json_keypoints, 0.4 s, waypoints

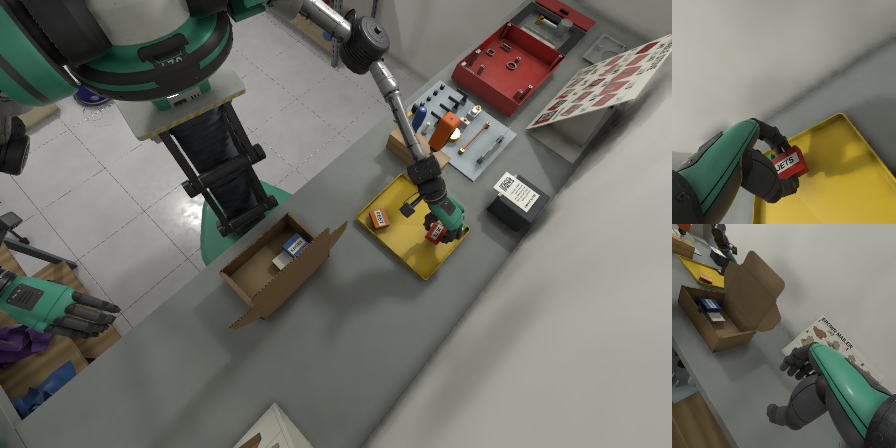R 357 -365 1023, 21 16 -96, 79 56 27, 53, tips 15 13 124, 21 81 125, 4 81 125, -12 81 122, -27 83 110. L 620 381 874, 9 2 -100, -95 -30 -10, 35, tips 15 -19 124, 23 -69 126, 7 -69 125, -10 -42 56, -22 -41 51. Base. Camera 674 -66 1673, -28 27 -92, 59 81 6
{"right": {"points": [331.7, -384.0, 1138.4, 328.7, -385.4, 1013.0, 386.2, -344.8, 1032.4], "thumb": [15.4, 12.8, 123.9], "index": [21.4, 80.9, 125.3], "middle": [3.8, 80.8, 124.9], "ring": [-12.5, 81.2, 121.6], "little": [-27.0, 83.3, 109.7]}, "left": {"points": [609.0, 379.1, 993.6, 594.1, 372.9, 871.5, 646.6, 389.7, 876.8], "thumb": [14.7, -18.7, 124.2], "index": [23.3, -69.0, 125.8], "middle": [6.7, -69.2, 125.3], "ring": [-10.4, -41.8, 56.0], "little": [-21.8, -41.2, 51.1]}, "base": [0.0, 0.0, 0.000]}

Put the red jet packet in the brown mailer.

{"right": {"points": [331.8, -383.6, 1138.3, 328.6, -385.5, 1012.9, 385.8, -344.2, 1032.1], "thumb": [15.5, 12.9, 123.9], "index": [21.4, 81.2, 125.2], "middle": [3.8, 80.6, 124.9], "ring": [-12.4, 81.3, 121.8], "little": [-27.1, 83.4, 109.7]}, "left": {"points": [592.3, 368.0, 1049.5, 584.4, 364.0, 928.2, 622.7, 376.3, 932.0], "thumb": [15.6, -33.2, 121.5], "index": [22.4, -61.1, 124.1], "middle": [6.4, -62.2, 123.2], "ring": [-10.6, -42.1, 55.9], "little": [-21.4, -41.2, 50.9]}, "base": [0.5, 0.6, 0.000]}
